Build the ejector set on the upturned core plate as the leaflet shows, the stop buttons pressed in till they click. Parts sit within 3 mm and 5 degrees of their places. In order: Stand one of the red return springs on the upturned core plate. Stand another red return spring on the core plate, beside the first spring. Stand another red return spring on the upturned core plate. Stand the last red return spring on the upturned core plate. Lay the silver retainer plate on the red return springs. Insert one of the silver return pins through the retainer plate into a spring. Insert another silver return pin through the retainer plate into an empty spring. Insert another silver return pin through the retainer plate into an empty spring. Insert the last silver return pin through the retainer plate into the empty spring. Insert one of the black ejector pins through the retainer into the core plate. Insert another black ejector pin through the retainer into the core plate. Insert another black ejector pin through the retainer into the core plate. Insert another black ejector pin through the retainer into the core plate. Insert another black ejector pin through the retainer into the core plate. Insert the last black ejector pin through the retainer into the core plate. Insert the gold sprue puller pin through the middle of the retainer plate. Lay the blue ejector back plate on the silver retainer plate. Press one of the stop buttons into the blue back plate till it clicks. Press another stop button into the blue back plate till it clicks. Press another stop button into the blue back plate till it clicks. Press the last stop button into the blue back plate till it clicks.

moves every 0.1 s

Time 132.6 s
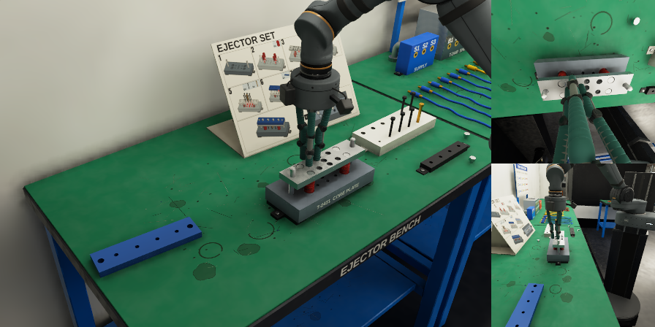C534 R535654482501600498520502598019e577549458

R505488505
R512483511500500500507
R523485521
R533490530
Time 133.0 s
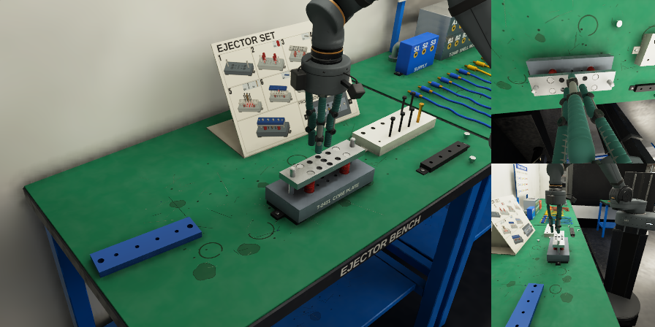C534 R543648489501600498520502598026e582546460

R539495536500500500500
R540498538
R541499538500500500500
R541500538
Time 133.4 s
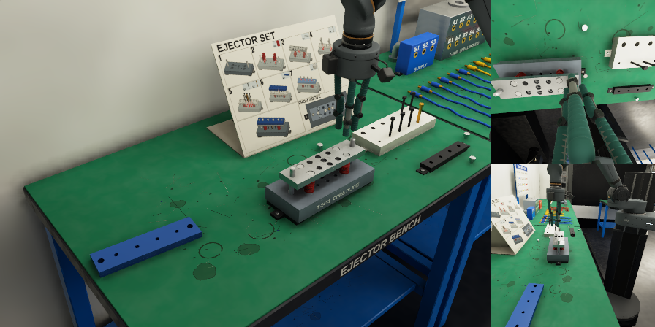C534 R561647505500600498519502598026e593543469

R541500538501500500500
R541500538
R541500538
R541500538
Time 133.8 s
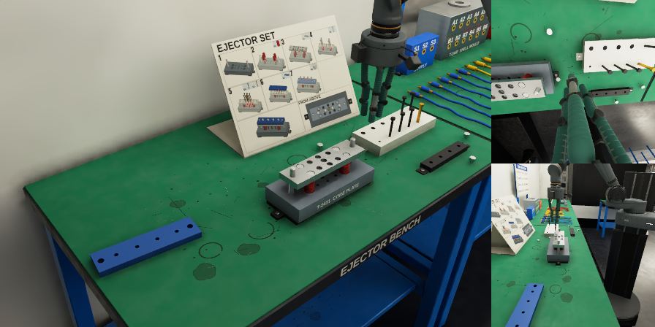C534 R579647522500600499519501598026e604542478

R541502537
R538505535501501500500
R530509528
R521512520
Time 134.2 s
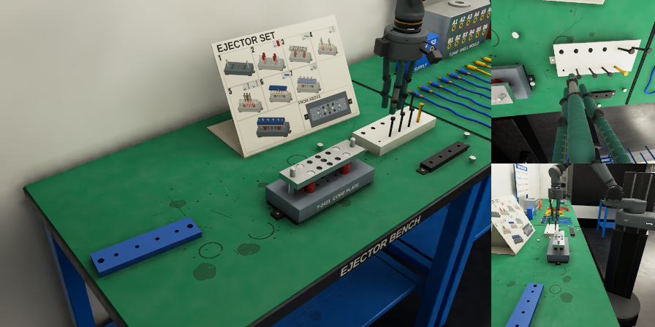C534 R594650535499600500520501598026e613545489

R511510511
R503507503
hold
hold
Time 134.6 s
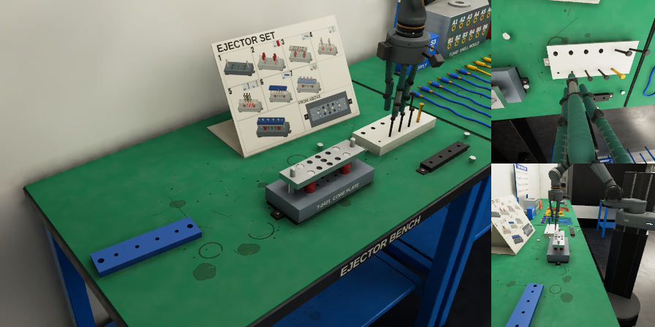C534 R596652537500600500520500598026e614546491

hold
hold
R500500500
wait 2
R500502500
R500505501
R500510501
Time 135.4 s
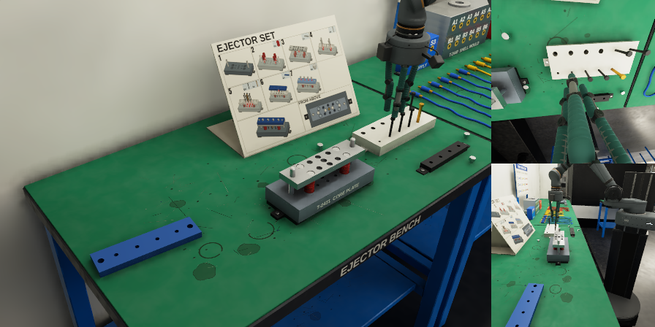C534 R596653537500600500520500598026e613547492

R500514501
R500511500
R500506500500500500474
hold
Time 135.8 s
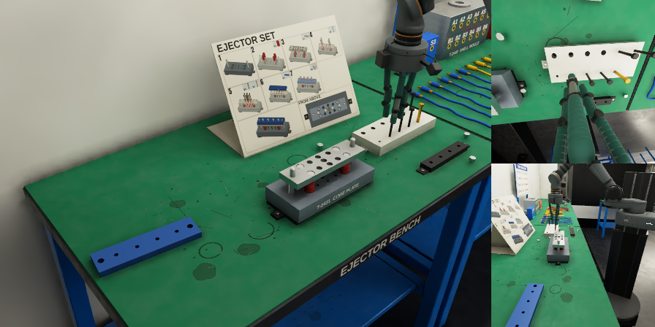C534 R596658538500600500520500598025e613548494

R500501500
hold
hold
hold
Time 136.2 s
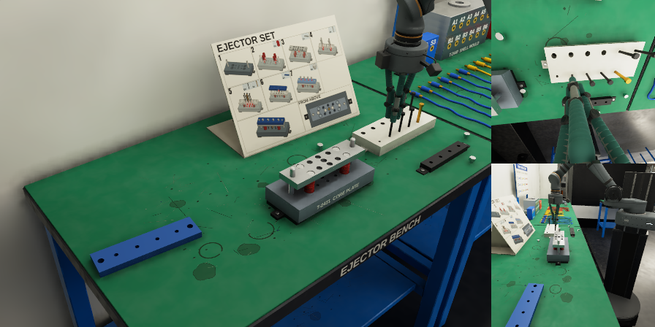C534 R596658538500600500520500598011e612549494

hold
hold
R500498500
R500494500
R500483500
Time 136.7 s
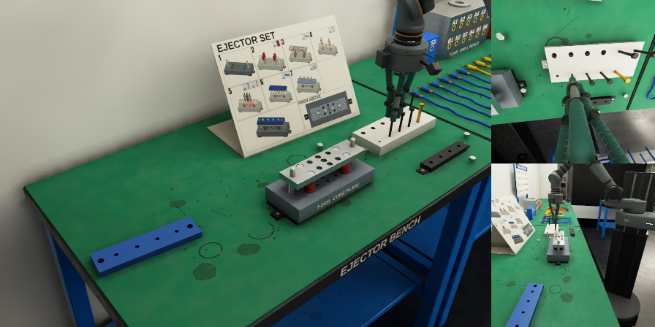C534 R596658538500600500520500598011e613548493

R500473499
R497463496
R493459491
R484463482
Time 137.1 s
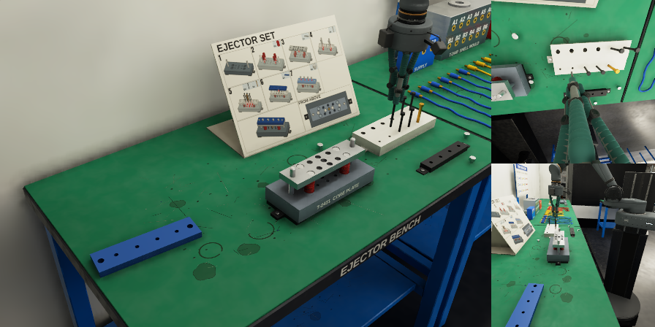C534 R594642536499600501520500598011e615542486

R476471473
R470481466
R467488463
R466491462
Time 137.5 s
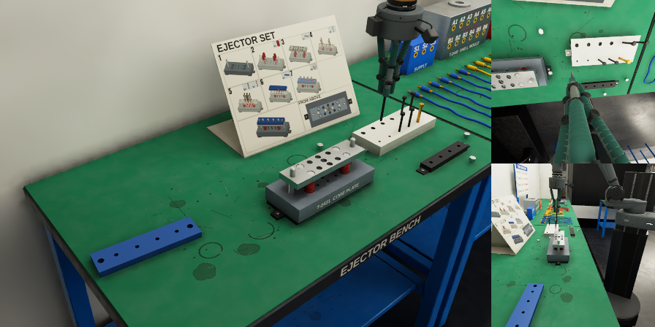C534 R582632522500600500520500598011e610538474

R466491462
R466492461500499500500
R466492461
R466492462
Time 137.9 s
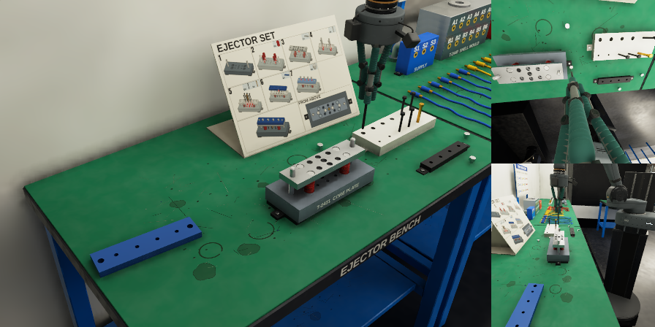C534 R567629505500600501519499598011e604536463

R466493462
R466494462
R467496462
R469502465
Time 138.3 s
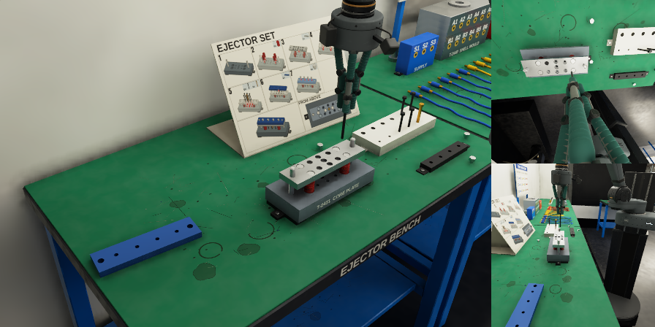C534 R552626488500600500519500598011e597536454

R473510470
R481517480
R490521489
R496516495
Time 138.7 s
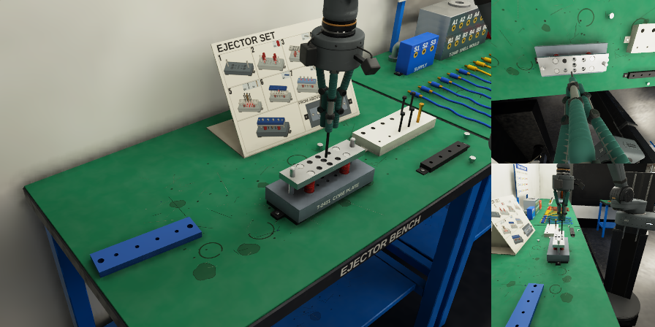C534 R543633479501600500519500598011e590538450

R499508499
hold
R501501500
hold
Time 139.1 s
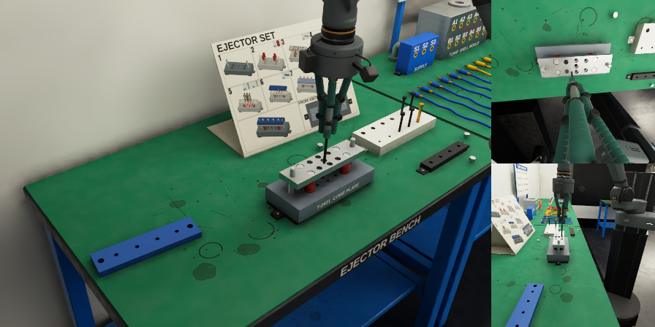C534 R543635479500600500519500598011e589539450

hold
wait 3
R499500499
R497500498
R495500497
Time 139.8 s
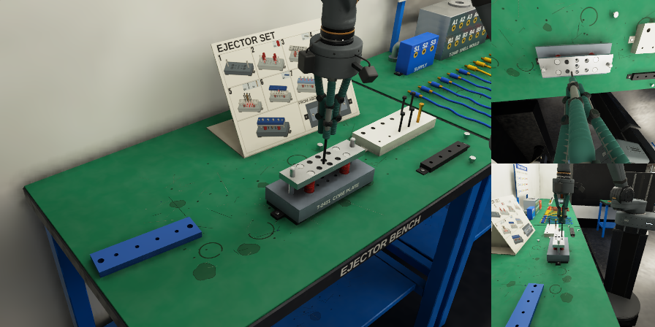C534 R542635478500600500519500598011e589539450

R495501496
R496501496
R496502497
R497503498
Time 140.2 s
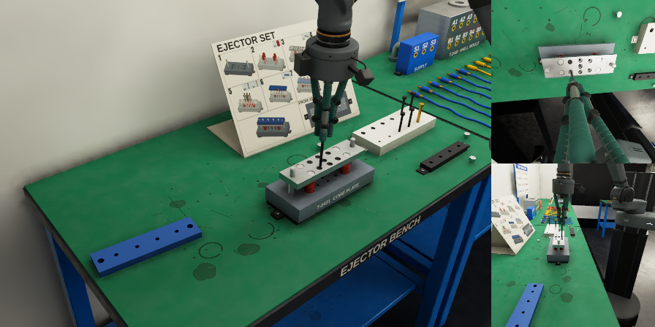C534 R540636477500600500519500598011e588539450

R498504499
R500505500
R500505500
R500505500
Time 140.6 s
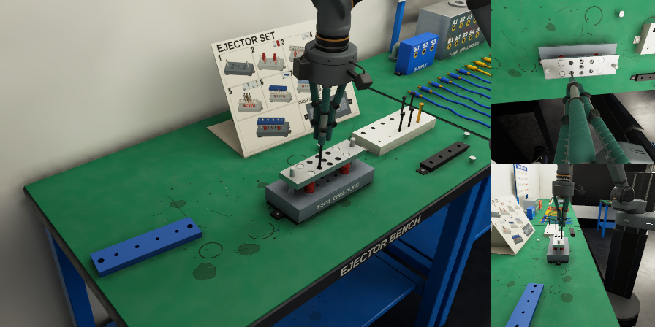C534 R540638476500600500519500598011e587540450

R500505500
hold
hold
hold
R500502500
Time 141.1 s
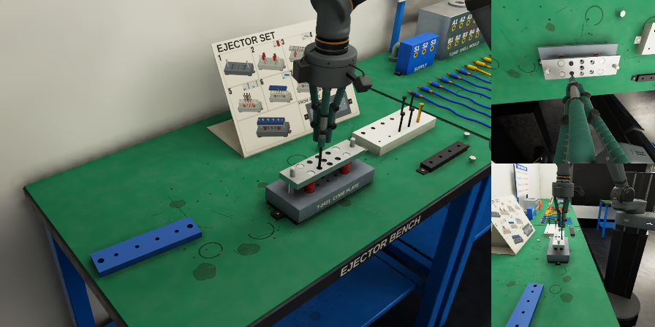C534 R540639477500600500519500598011e586540450

R500505500
R500511500
R500517500
R500521500
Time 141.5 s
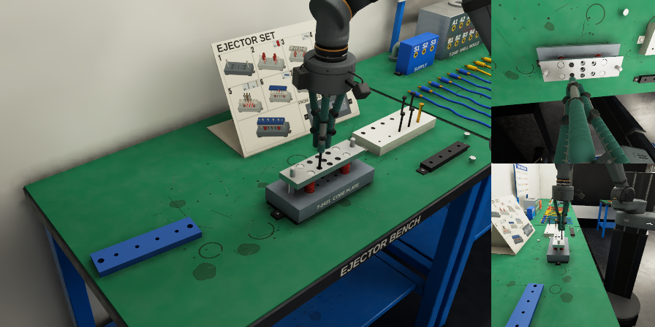C534 R540643477500600500520500598011e585542451

R500522500
R499521500
R500519499
R500513500
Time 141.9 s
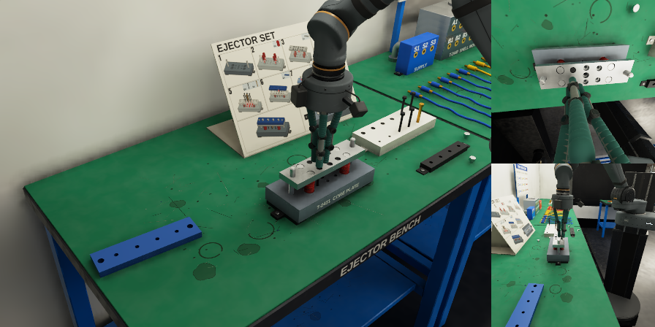C534 R540653477500600500519500598011e581545453

R500507500500500500510
R500502500500500500508
hold
R500500499
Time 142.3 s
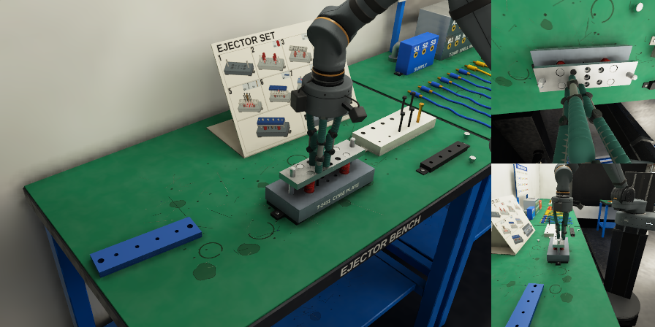C534 R540655477500600500520500598019e580545453

hold
R500500500
hold
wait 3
R500497500
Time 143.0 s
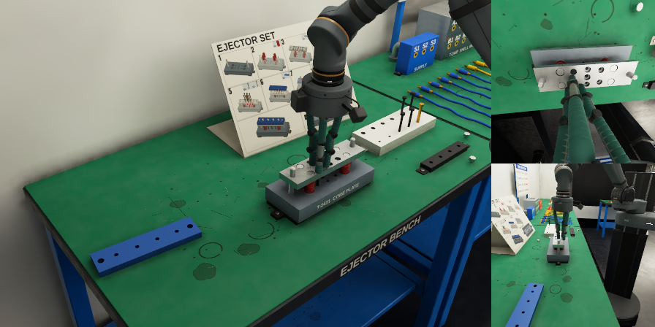C534 R540655476500600500520500598019e580545453

R501494501
R505488505
R511484511500500500507
R521485523
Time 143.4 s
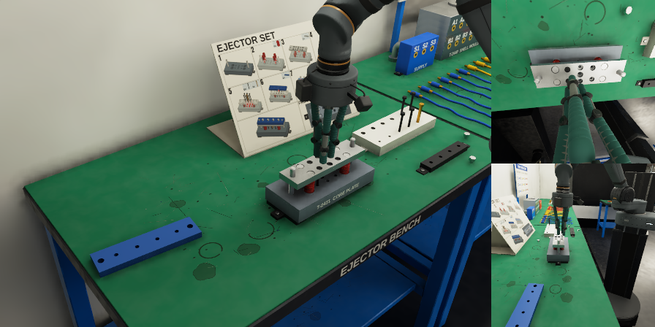C534 R542650479500600500519500598019e584543453

R530490533
R535495538499500500500
R538498540
R538499541
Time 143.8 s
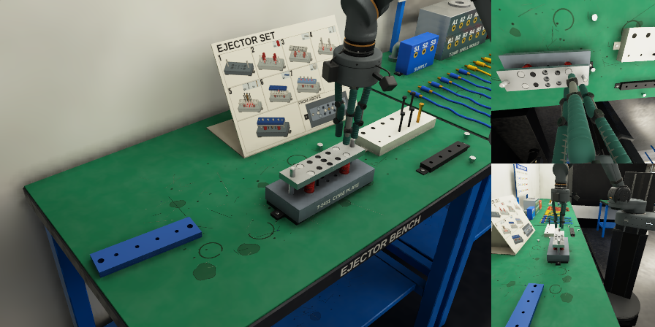C534 R559647497499600500519501598026e593540462

R538500540
R537500541
R537500541
R538500541
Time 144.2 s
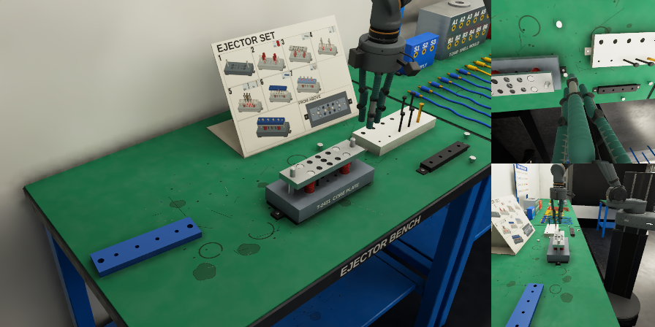C534 R576647514499600500519501598026e603540473

R538500540
R538500541
R538501541
R537502540
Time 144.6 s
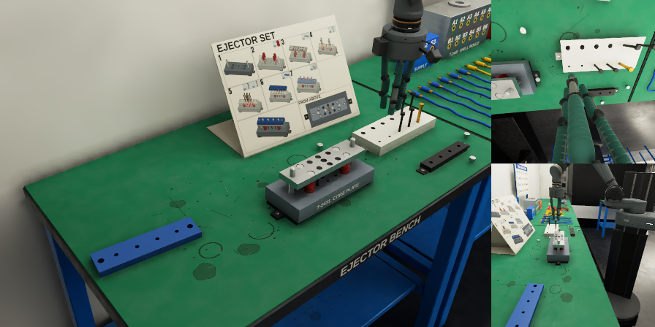C534 R593647532500600499519501598026e612542485

R535504538
R528508529
R519512520
R509511511
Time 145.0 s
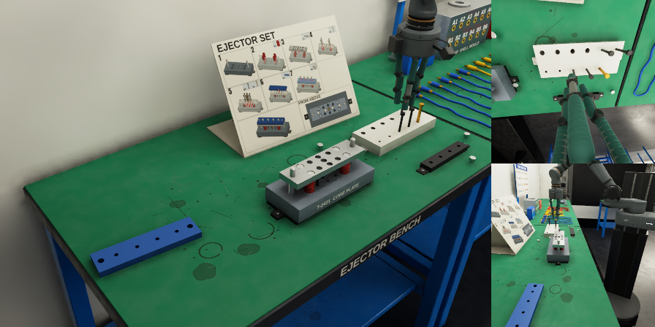C534 R604651544500600499519501598026e619547495

R503507504
hold
hold
hold
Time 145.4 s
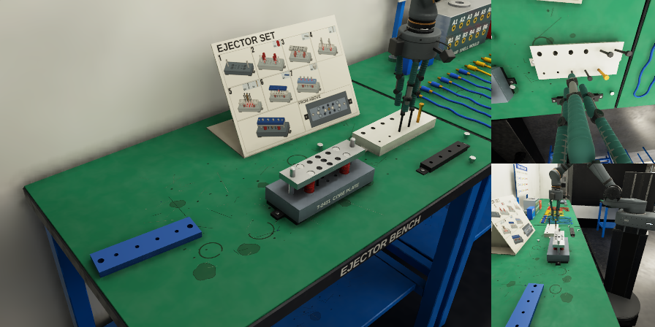C534 R604652544500600500519500598026e619547496

R500500501
hold
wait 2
R500502500
R500505500
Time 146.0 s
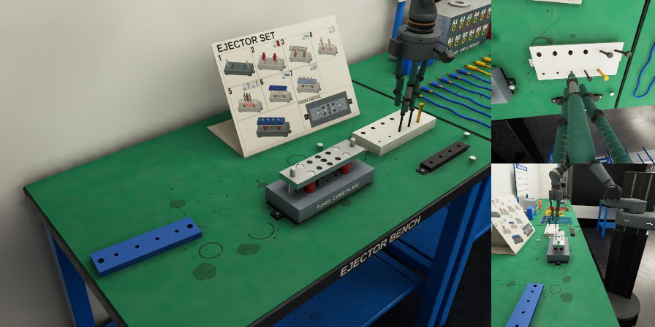C534 R604653544500600500519500598026e619548496

R500511500
R500514501
R500511501
R500505500500500500474
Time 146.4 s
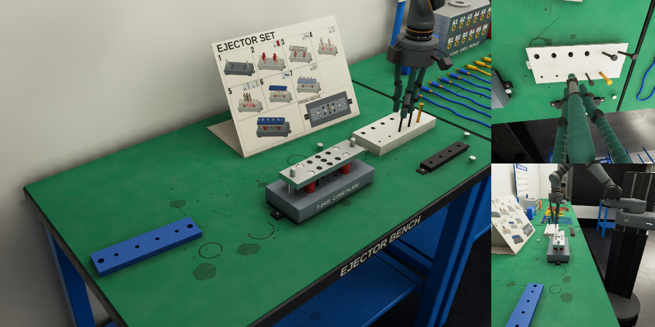C534 R604658544500600500519500598026e618550498

R500502499
R500502500
hold
hold
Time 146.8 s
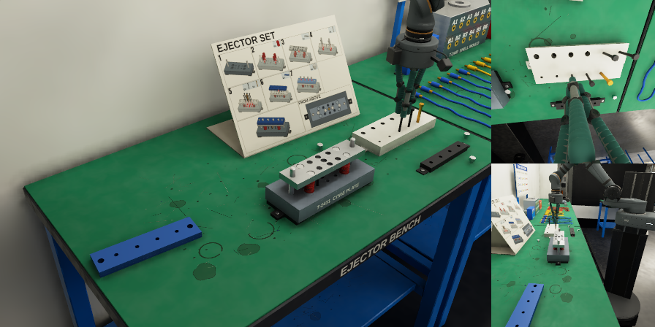C534 R604658544500600500519500598011e618550499

hold
hold
hold
R500498500
R500494500
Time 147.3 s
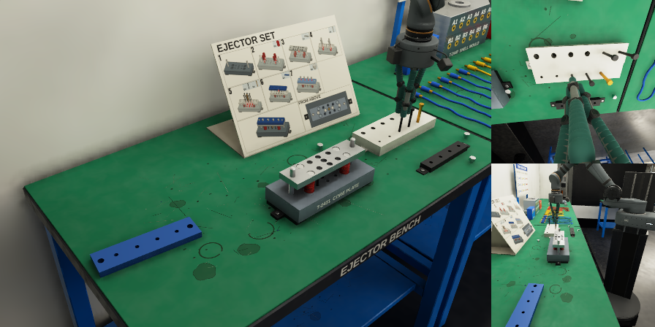C534 R604658544500600500519500598011e618550499

R500485500
R500477499
R497473497
R493475494
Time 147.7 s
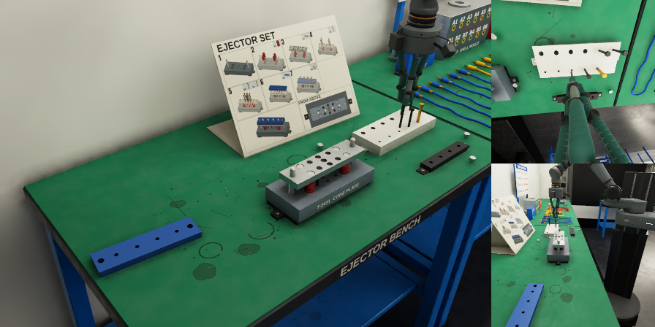C534 R603648543500600500519500598011e619546495

R484479486
R474483477
R467486470
R464489466
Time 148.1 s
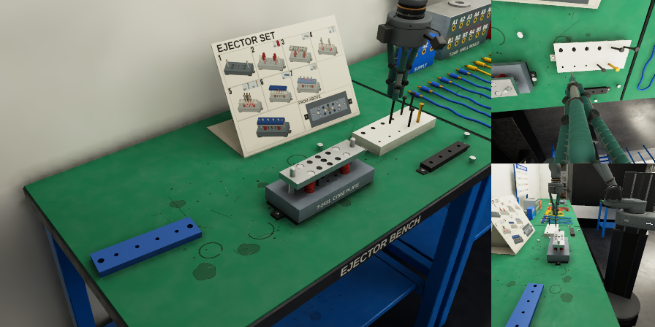C534 R591640533500600500519500598011e614542486

R463491465
R463491466500500500500
R462491466
R462491465
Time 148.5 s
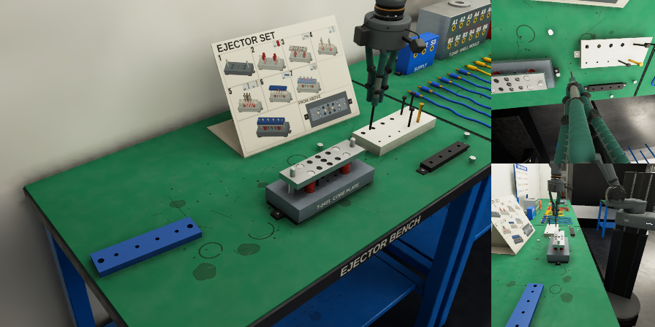C534 R575636518500600500519500598011e606539474

R462491466
R463492466
R463492466
R463492466
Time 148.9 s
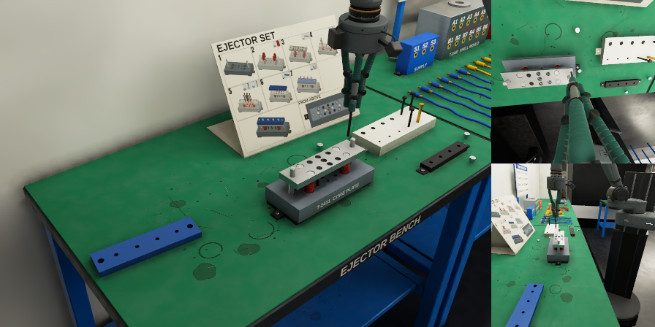C534 R558633503500600500519500598011e599539465

R464494466500501500500
R466498469
R474504476
R483509485
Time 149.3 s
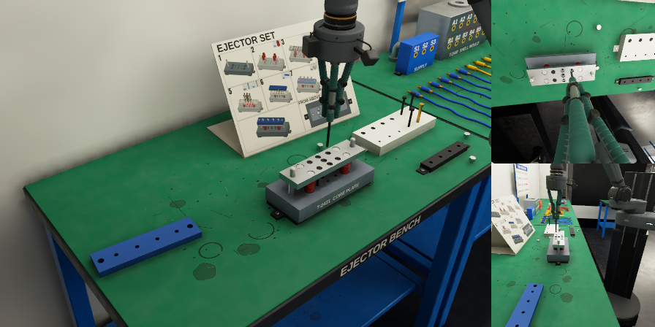C534 R545633491501600501520499598011e591540458

R492509493
R497506498
hold
hold
hold
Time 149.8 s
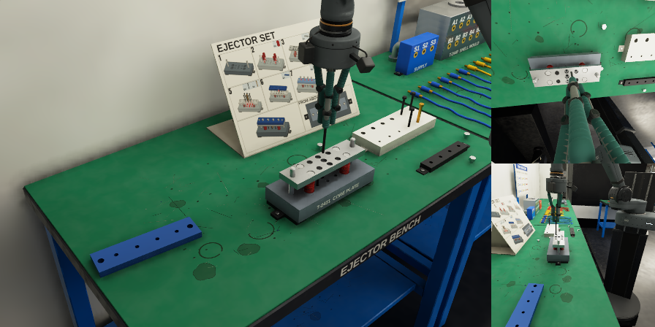C534 R544635490500600500520500598011e589541458

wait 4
R499500500
R497500498
R496501497
R495501496
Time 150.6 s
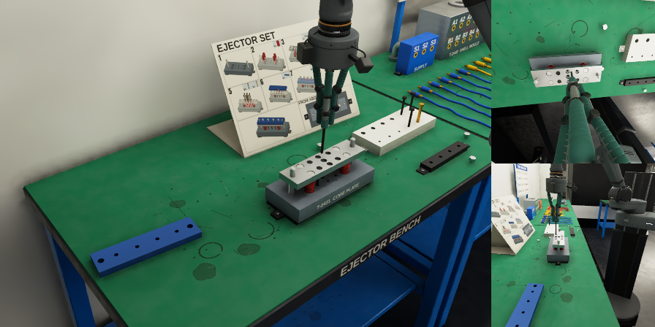C534 R543635489500600500520500598011e588541458

R495501497499500500500
R496501497
R497503498
R498504499
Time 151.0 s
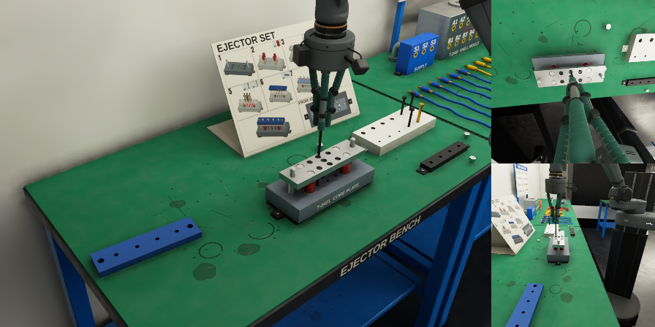C534 R541636488500600499520501598011e587542458

R499505499
R500505500
R500506500
R501505500
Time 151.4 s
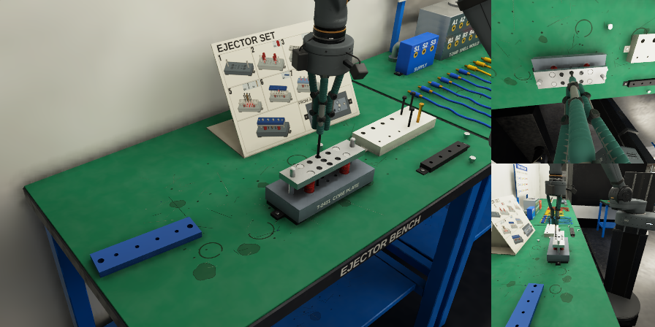C534 R541638488500600499520501598011e586543458

hold
R500500500
hold
hold
R500502500
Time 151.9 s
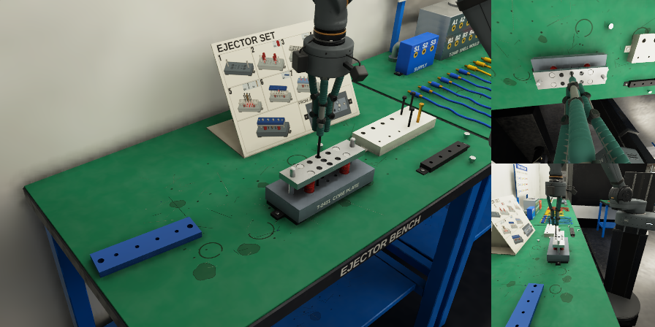C534 R541639488500600499520501598011e586543458

R500505500
R500511500
R500517500
R500521500
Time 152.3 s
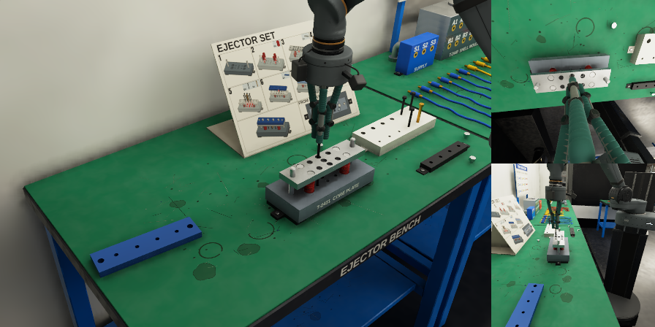C534 R541645488501600499520501598011e584544459

R500522500
R500521499
R500519499
R500513499
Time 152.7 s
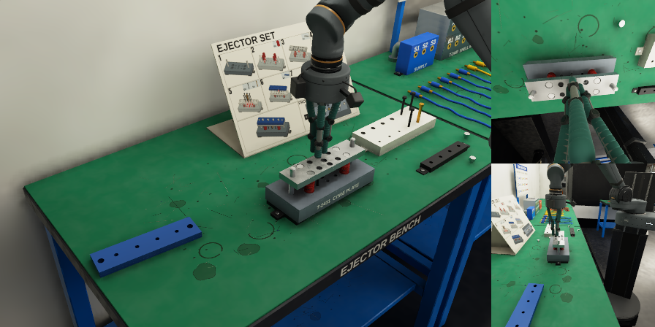C534 R541654488501600499521501598011e581547460

R500507500500500500510
R500502500500499500508
hold
R500500500500500500500
